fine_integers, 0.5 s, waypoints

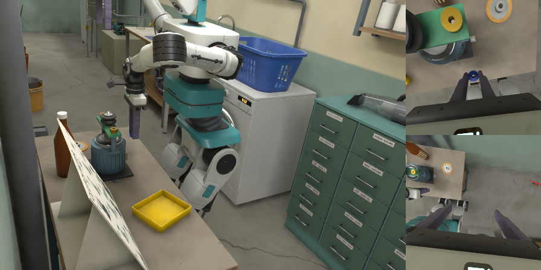R 340 -278 1206, 0 0 -100, 0 -100 0, 128. L 322 89 865, 0 0 -100, -5 -100 0, 30. Base. Camera 699 1192 1432, -47 -77 -43, -87 48 11
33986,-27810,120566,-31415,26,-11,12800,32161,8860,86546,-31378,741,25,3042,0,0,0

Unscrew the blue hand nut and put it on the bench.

34001,-27811,120573,-31411,27,-6,12800,31356,8341,79985,-31181,4122,15,0,-1,2,0
